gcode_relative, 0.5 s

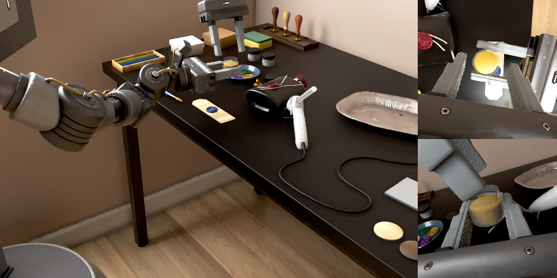R 585 274 122, 83 56 0, 56 -83 -1, 36. L 578 275 171, 22 -31 -93, -83 -56 -1, 52. Camera 761 -927 614, -17 85 -50, 98 19 -2

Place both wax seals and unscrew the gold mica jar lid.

T1 G91 G1 X0.0 Y0.0 Z0.0 A0.0 B0.0 C0.0 S26.0
T2 G91 G1 X0.2 Y-0.3 Z-21.7
